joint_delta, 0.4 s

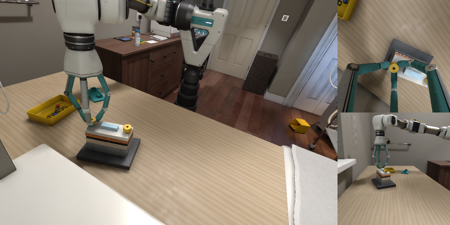R joints 109 24 -103 73 103 -85 -50, 735 -136 892, 0 1 -100, -11 99 1, 18, tips 0 -16 199, 14 8 199, -13 8 199. Torso joints 257. Base. Camera 1042 172 1214, -80 -22 -55, -35 93 14

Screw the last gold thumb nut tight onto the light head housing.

R522496465503526520942485t500518494i475487489m522486490 B500500500
